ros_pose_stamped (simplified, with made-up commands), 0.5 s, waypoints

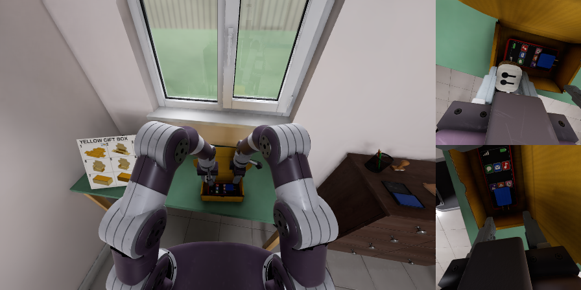R 467 -76 876, 4 10 -99, 100 1 4, 52. L 442 63 890, 11 0 -99, 4 -100 0, 41. Base. Camera 25 4 1527, 72 2 -69, 3 -100 0
right_pose: {position: {x: 0.4674, y: -0.0759, z: 0.8756}, orientation: {x: -0.701, y: -0.711, z: -0.049, w: 0.020}}
right_gripper: {position: 0.0520}
left_pose: {position: {x: 0.4415, y: 0.0626, z: 0.8901}, orientation: {x: 0.998, y: 0.019, z: 0.055, w: 0.000}}
left_gripper: {position: 0.0408}
base: {forward: 0.0000, left: 0.0000, turn_left: 0.000}

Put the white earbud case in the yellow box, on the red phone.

right_pose: {position: {x: 0.5123, y: -0.1602, z: 0.9468}, orientation: {x: -0.683, y: -0.707, z: -0.172, w: 0.062}}
right_gripper: {position: 0.0444}
left_pose: {position: {x: 0.4613, y: 0.0316, z: 0.8459}, orientation: {x: 1.000, y: 0.004, z: 0.027, w: 0.003}}
left_gripper: {position: 0.0380}
base: {forward: -0.0001, left: -0.0003, turn_left: 0.000}
